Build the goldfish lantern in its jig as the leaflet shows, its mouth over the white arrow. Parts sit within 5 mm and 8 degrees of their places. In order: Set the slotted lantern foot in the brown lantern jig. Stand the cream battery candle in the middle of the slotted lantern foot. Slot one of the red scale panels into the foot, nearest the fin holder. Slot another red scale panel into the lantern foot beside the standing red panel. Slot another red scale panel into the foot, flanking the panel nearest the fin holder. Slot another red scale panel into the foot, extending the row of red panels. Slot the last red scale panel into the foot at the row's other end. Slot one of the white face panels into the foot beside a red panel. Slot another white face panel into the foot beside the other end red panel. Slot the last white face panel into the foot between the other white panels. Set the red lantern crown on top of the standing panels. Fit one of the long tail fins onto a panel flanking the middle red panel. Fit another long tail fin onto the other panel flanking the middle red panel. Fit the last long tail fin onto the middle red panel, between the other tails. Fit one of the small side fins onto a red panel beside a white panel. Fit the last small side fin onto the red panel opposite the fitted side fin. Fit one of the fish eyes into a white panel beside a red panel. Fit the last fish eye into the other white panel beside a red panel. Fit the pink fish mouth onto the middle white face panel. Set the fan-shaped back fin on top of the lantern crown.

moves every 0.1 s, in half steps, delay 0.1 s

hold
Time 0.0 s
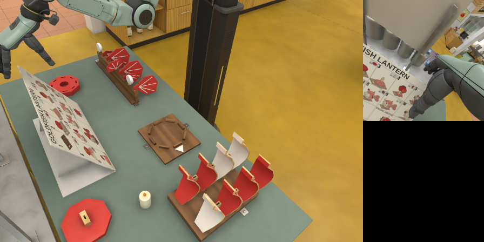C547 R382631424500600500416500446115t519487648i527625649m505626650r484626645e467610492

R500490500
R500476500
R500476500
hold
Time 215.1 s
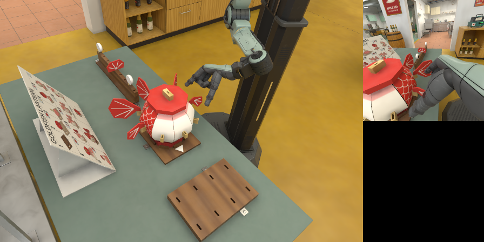C547 R525661442446577466443496582073t520491648i520614652m508553590r486549580e570623524

R435446543507502492500t499510500i499495498
R426446551509504489500t499510500i499499498
R421452556509504489500t500510500
R419462555509504489500t500510500i500497499
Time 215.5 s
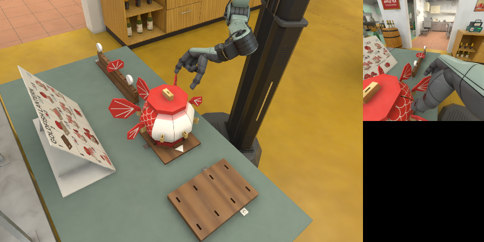C547 R509650453453583471444497583058t519504649i519609650m508553590r486549580e572623529

R421472556509504489500t500511500i500493500
R424484555509502489500t500511500i500491500
R426496554510502487500t500509500i500490500
R425504553510502487500t500503500i500491500
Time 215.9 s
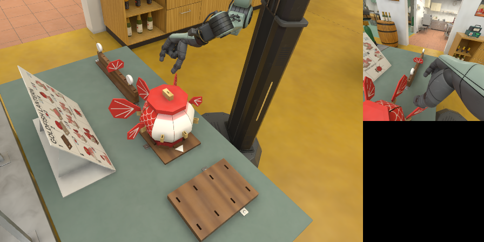C547 R495647464461589476444497583042t519516649i519601650m508553590r486549580e574623529

R425510553510500487500t500502500i500496500
R422514554511500486500t500499500
R416514555512502484500t500504500i500495500m500500499r500500499
R412512555511502481500t500501500i500498500m501500500r501500500
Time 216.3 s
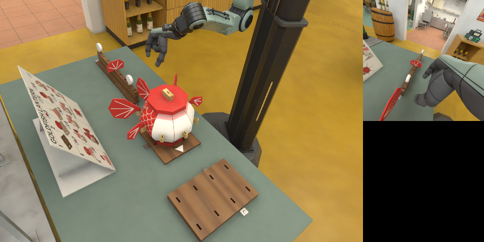C547 R478649476473595483444499583036t519518649i519595650m508553590r486549580e573623523

R408506553512502479500t500502500i500497500r501500500
R404502553514502480500t500499500i500501500r500500501
R403500554515502483500m499500500
R405500558514502485500
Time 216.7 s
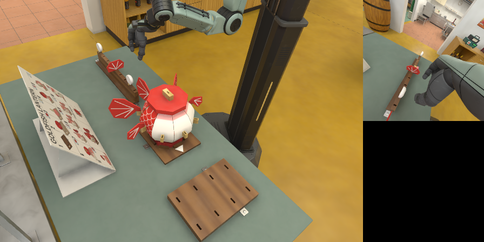C547 R456651490490599493445500583034t519519649i520592650m508552590r487549580e554622511

R408502562511502486500
R411506564510500487500
R414510568509498489500t500501500
R417516570508498491500
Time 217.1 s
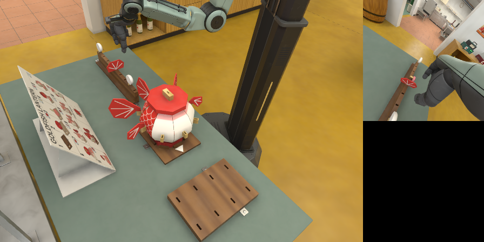C547 R439652503500600499445501583034t519519649i520593650m508552590r487549580e540618509

R421520572510498492500
R424522574509498493500
R426526575506498494500
R426528575506496494500
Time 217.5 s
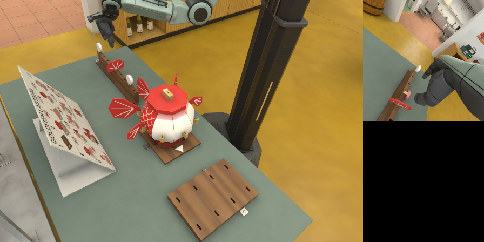C547 R423657519508600504443501582034t519520649i520593650m508552590r487549580e524612510

R429528574506496494500
R432530572506496497500
R442532563505496499500
R450530557504496498500
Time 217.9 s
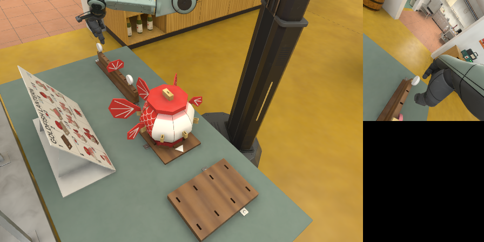C547 R408663535513599509441501581034t519520649i520593650m508552590r487549580e509603515

R465528540503498499500
R484528519
R499522506
R502510501
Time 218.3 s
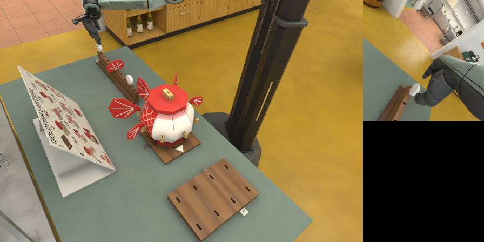C547 R402670543514598510440501580034t519520649i520593650m508552590r487549580e500595518

hold
hold
R500516500
R504532500
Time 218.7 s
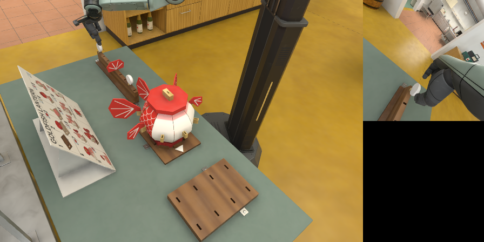C547 R402671543513599510440500580034t519520649i520593650m508552590r487549580e500595518

R506538501502500501500
R503538502t500502500i500498500
R503528502t500505500i500494500
R502514501
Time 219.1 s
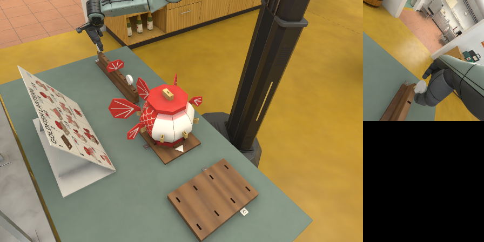C547 R403679543513598511440499580032t519521649i520592650m508552590r487549580e499594518

R502508501t500504500i500494500
R502506501t500504500i500494500
Rt500504500i500497500
R500502500t500503499i500495499r500500499
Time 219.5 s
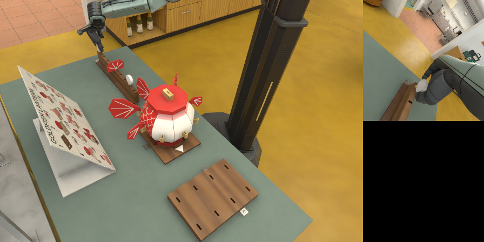C547 R403681544513599511440499580025t519525649i520586651m508552589r487549580e498593518

Rt501507499i501491498m500500497r500500497
Rt501511498i501487497m501500496r500500496
Rm501500496r500500496
Rt501513498m500500496r500500497
Ri502488498m500500496r500500497
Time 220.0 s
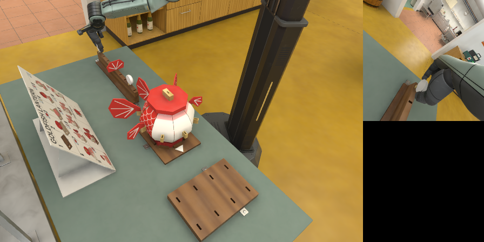C547 R403681544513599511440499580024t519525649i520585650m508552584r487549575e498593518

R501488498m500500496r500500497
R501474498m500500496r500501497
R500468496500496500500m500500496r500501497
R499464486500492500500
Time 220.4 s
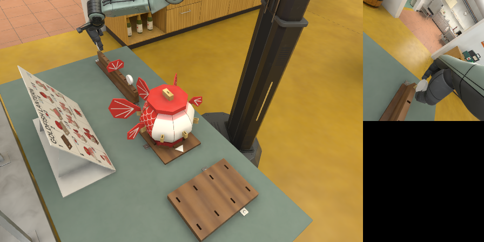C547 R403677543513599511440499580024t519525649i520585650m508553580r487549572e500595518

R500462461500478500500m500501497r500501497
R500460437499464497500
R504460419499454497500
R503456409501448498500m500501499r500501499
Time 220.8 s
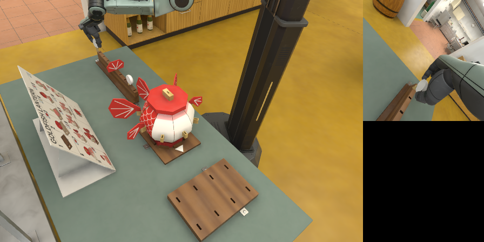C547 R403669533511598513425500566024t519525649i520585650m508553576r487550568e507601516

R506458406501446498500
R510460408499446497500
R513464410499446497500
R516464410498446499500
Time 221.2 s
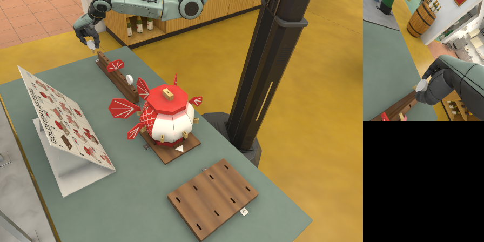C547 R405658510505598518403500525025t519525649i520585650m508554575r487551568e517608511

R521468410498446499500
R524468412498446499500
R531470416498446499500
R537472417498446499500
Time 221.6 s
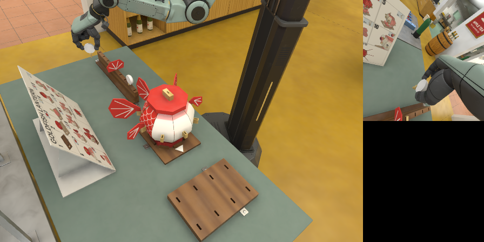C547 R409652493498598519401500489025t519525649i520585650m508554575r487551568e522610510

R545476420498446499500
R549476420498446499500
R556480421498446499500
R560480422498446499500
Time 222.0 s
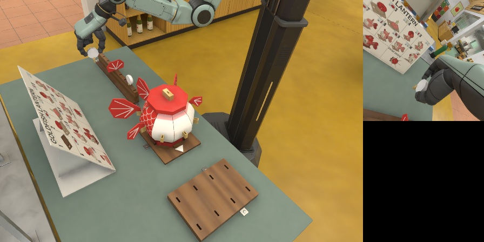C547 R421646473489598517416500445025t519525649i520585650m508554575r487551568e529614508

R562482423498446499500
R562482423497446498500
R563480421498446496500
R562478418498446496500
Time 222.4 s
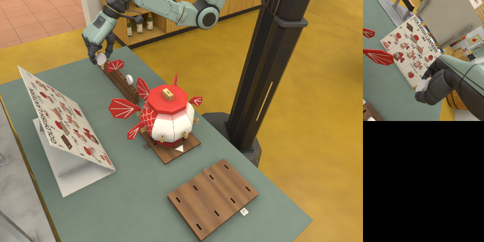C547 R433642458484598511441500419025t519525649i520585650m508554575r487551568e532615507

R559478416498446499500
R557478415498446499500
R554480416498446496500
R551482417500446496500
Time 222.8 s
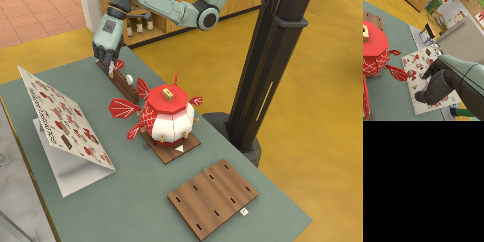C547 R448636437481598503484499401025t519525649i520585650m508554575r487551568e530613501

R550484418499446497500
R552488419499446497500
R552492424499446497500
R551496425499446497500
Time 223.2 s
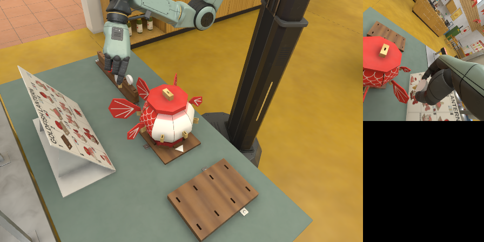C547 R459633419481598495525500403025t519525649i520585650m508554575r487551568e525608492

R550504432499446497500
R551512437499446497500
R552520443499446497500
R555526446501446498500
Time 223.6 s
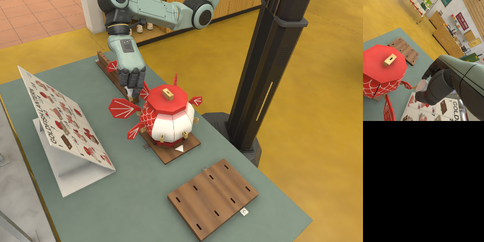C547 R471636405486598489562500422025t519525649i520585650m508554575r487551568e521602483

R556532452501446498500
R558538457501448498500
R557546462500448500500
R557550466500446500500
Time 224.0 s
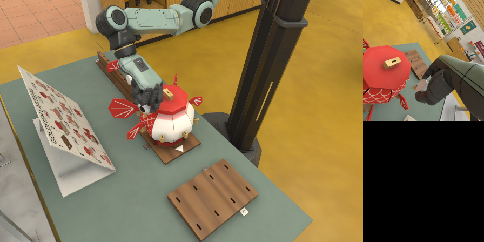C547 R482643396491599485586500449025t519525649i520585650m508554575r487551568e520598475

R554554471500448500500
R551556477500454500500
R537548489500470500500
R518534501500486500500
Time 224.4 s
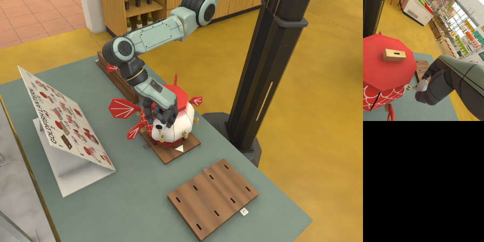C547 R494656390497599483599500483025t519525649i520585650m508554575r487551568e521591465

R506518506
R501506503
R500502500500500500500
hold
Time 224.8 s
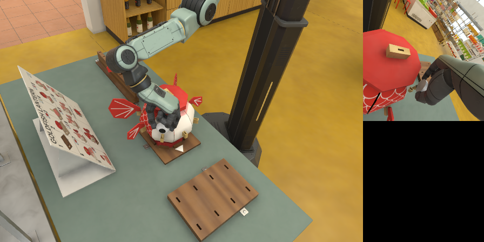C547 R495659390498599483599500487025t519525649i520585650m508554575r487551568e521590463

hold
hold
R497498505500502500500
R497498510
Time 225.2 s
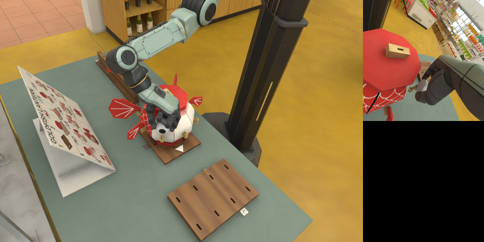C547 R495659390498599483599500487025t519525649i520585650m508554575r487551568e521590463

R498500508499502502500
hold
R502504501
hold
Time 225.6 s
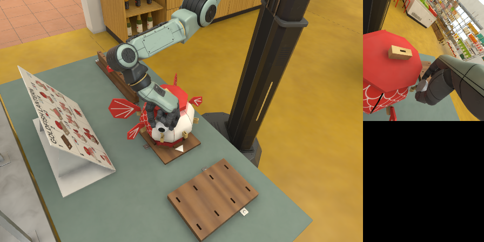C547 R495660391497598483599501486025t519525649i520585650m508554575r487551568e522592465

hold
R498500499
hold
R500500500
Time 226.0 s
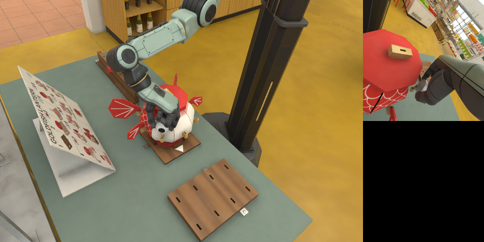C547 R495660391497598483599501486025t519525649i520585650m508554575r487551568e522592465

hold
hold
R502500501
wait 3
R501500503
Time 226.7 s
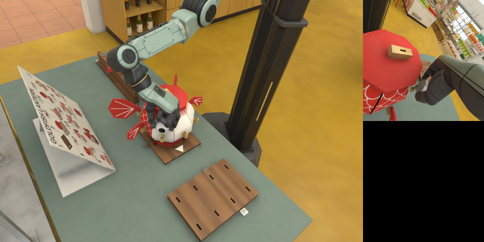C547 R495660391497598483599501486025t519525649i520585650m508554575r487551568e522592465

R502502504
R501508503
R499512502
R500510500
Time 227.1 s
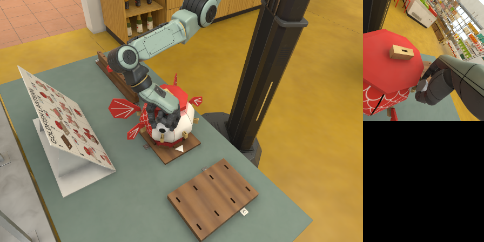C547 R495661392497598483599501486025t519525649i520585650m508554575r487551568e522592465

hold
hold
hold
R502504501
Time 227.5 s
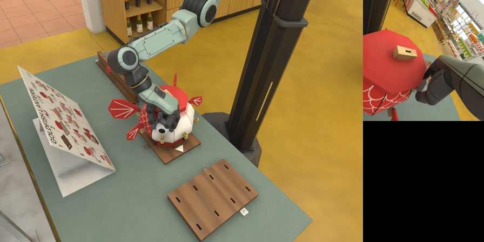C547 R495662392496598483599501486025t519525649i520585650m508554575r487551568e522592465

hold
Rt503512498
hold
R500496500
R501490498503500502500
R503490495509500505500
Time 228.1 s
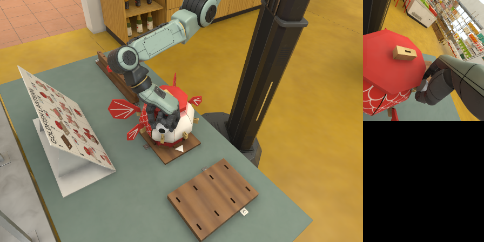C547 R495661392496599483599501486025t520525649i520585650m508554575r487551568e522592465

R501492494512502507500
R500496496509502505500
R501502498
hold
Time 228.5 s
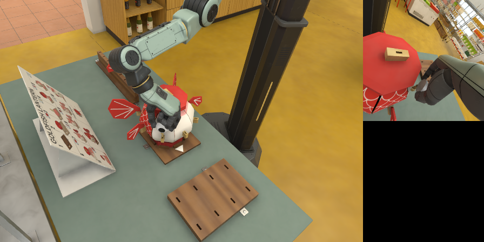C547 R495660391492599490599506485025t521525649i520585650m508554575r487551568e523590462

R500502500
hold
R500500500
hold
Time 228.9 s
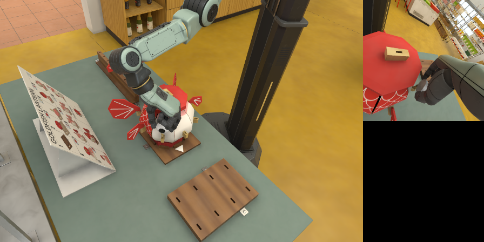C547 R495660391492599490599506485025t521525649i520585650m508554575r487551568e523590462

Rt500513498
R499500502500498500500
R501496503496494502500
R502494504495490504500
R502498504496492502500
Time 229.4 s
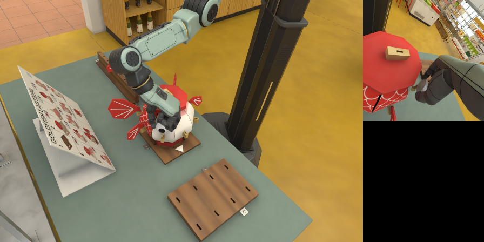C547 R495660391492599488599507487025t520525649i520585650m508554575r487551568e523591463

R502502501
hold
R500502500
hold
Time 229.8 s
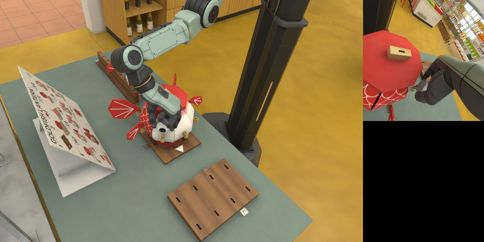C547 R495660391491599486599508490025t520525649i520585650m508554575r487551568e523592463

hold
R500500500
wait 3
R501502503
R501508503
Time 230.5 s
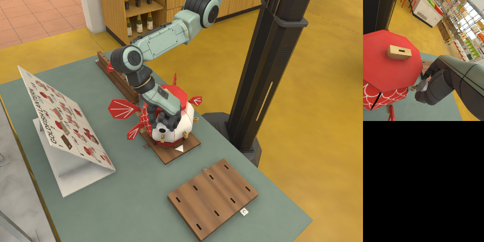C547 R495660391491599486599508490025t520525649i520585650m508554575r487551568e523591463

R499514502
R500510500
R500504500
hold
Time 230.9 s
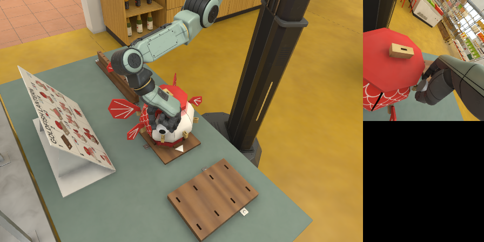C547 R495662391491599486599508490025t520525649i520585650m508554575r487551568e523591463

hold
R500506500
R500512500
R500512500
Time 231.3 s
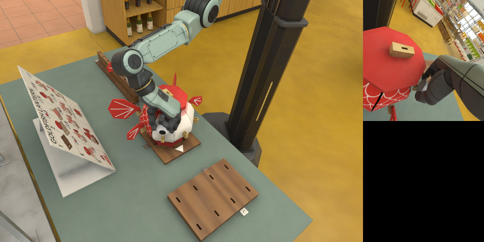C547 R495664391491599486599508490025t520525649i520585650m508554575r487551568e523591463

R500510500502500501500
R500508500
hold
hold
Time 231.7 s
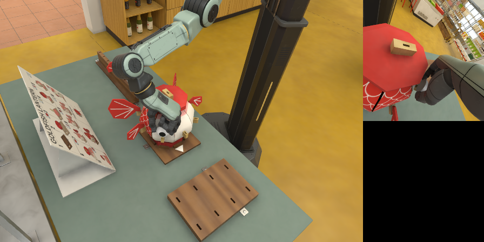C547 R495666391491599487599508490025t520525649i520585650m508554575r487551568e523591462

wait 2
R500500500
Rt500509498i501491498
R497498501t500503500i500497500
Rt500499500i500501500
R500500500
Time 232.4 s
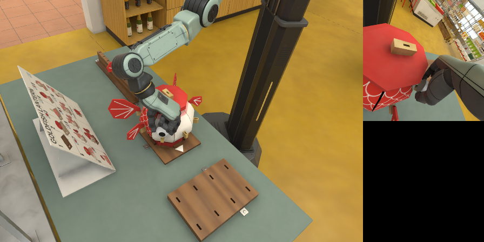C547 R495665391491599487599508490026t520524649i520586650m508554575r487551568e523590462

Ri500501500
Rt500499500
Rt500497500i500503500
Rt500493500i500507500m500499504r500499503
